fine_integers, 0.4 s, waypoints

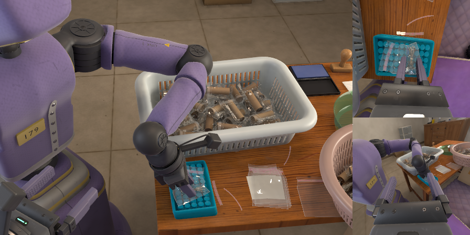R 353 -93 267, -21 98 -7, 98 21 -4, 68. L 393 147 43, 30 31 -90, 71 -70 0, 21. Camera 676 -238 707, -46 56 -69, 77 64 0
35344,-9324,26680,-11238,-13264,-9914,6800,39321,14748,4347,-26808,-11171,-6061,2085

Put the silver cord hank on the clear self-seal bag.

35341,-9312,26684,-11237,-13273,-9921,6800,39339,14785,5172,-26809,-11177,-6075,2652
